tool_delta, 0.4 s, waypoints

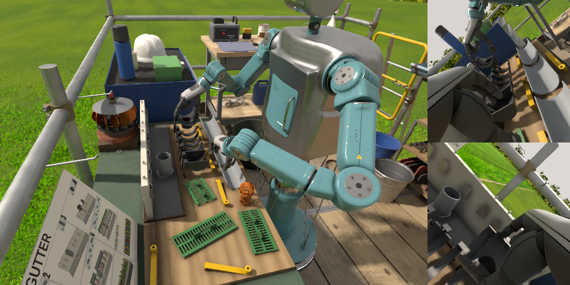R -98 523 974, -18 98 -8, -89 -19 -42, 57, tips 15 -2 125, 16 96 126, 6 45 63. L 42 552 702, -12 97 23, 45 26 -85, 63, tips 15 -7 125, 21 -86 125, 4 -86 125. Base. Camera 1456, 2 57 82, 100 -4 0

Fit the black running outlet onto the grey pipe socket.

R580558489499501499484t501519501i500480501m500500500 L500500500500500500501t500500500i500500500m500499500 B500500500
